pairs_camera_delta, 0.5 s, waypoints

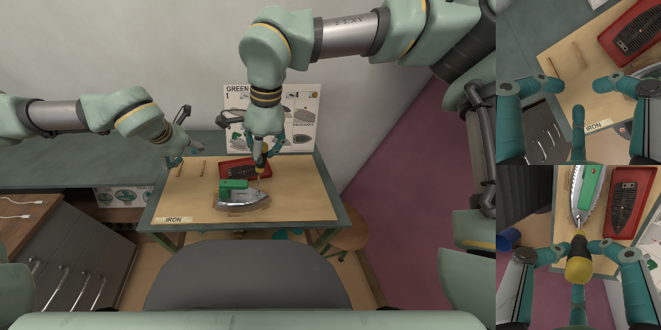R 35 -27 435, 1 66 75, 30 -71 63, 25, tips 0 -19 145, 19 11 145, -19 10 146. L -198 -41 526, 2 22 97, 100 -3 -1, 40, tips 0 28 132, 24 -14 133, -24 -14 133. Base. Camera 561, 0 -67 -75

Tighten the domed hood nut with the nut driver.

R: position x=-4 y=+1 z=+1 rotation rx=+0.0 ry=+45.0 rz=+50.6 grip=-15 thumb thumb_x=+2 thumb_y=+17 thumb_z=-9 index index_x=-37 index_y=-14 index_z=-26 middle middle_x=+36 middle_y=-14 middle_z=-24 | L: position x=+0 y=+0 z=+0 grip=-1 thumb thumb_x=+0 thumb_y=+0 thumb_z=+1 index index_x=+0 index_y=+0 index_z=+0 middle middle_x=+0 middle_y=+0 middle_z=+0 | base forward=+0 left=+0 turn_left=+0.0
